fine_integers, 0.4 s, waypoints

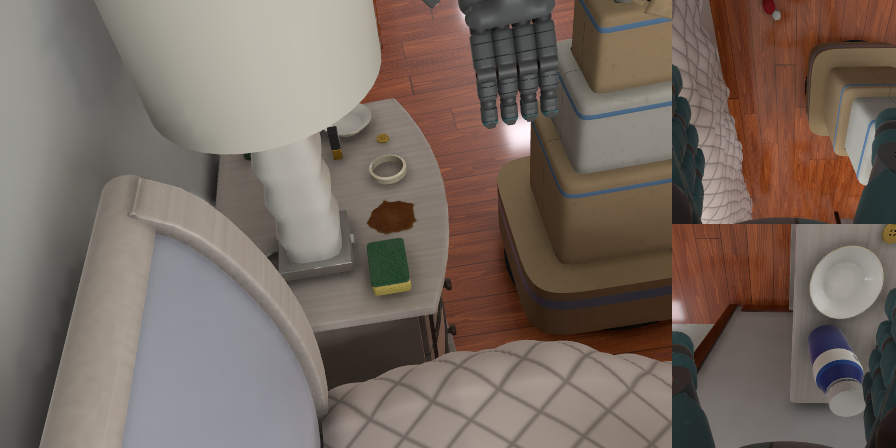R 635 8 178, 0 0 -100, 0 100 0, 156, tips 0 -96 181, 43 93 184, 14 93 184, -14 93 184, -43 93 184. L 343 388 284, 0 0 -100, 0 -100 0, 156, tips 0 97 180, 43 -93 183, 14 -93 183, -14 -93 183, -43 -93 183. Camera 537 1290 947, 9 -69 -72, -98 6 -18
63467,780,17757,-37,-31390,27,15640,0,-9581,18064,4273,9284,18368,1424,9284,18368,-1424,9284,18368,-4273,9284,18368,34346,38779,28416,31396,-16,-40,15640,0,9662,18023,4273,-9340,18342,1424,-9340,18342,-1425,-9340,18342,-4273,-9340,18342

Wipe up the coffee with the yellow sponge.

63409,706,17870,-27,-31402,22,15640,0,-9581,18064,4273,9284,18368,1424,9284,18368,-1425,9284,18368,-4273,9284,18368,34384,38759,23878,31402,-7,-29,15640,0,9662,18023,4273,-9340,18342,1424,-9340,18342,-1424,-9340,18342,-4273,-9340,18342
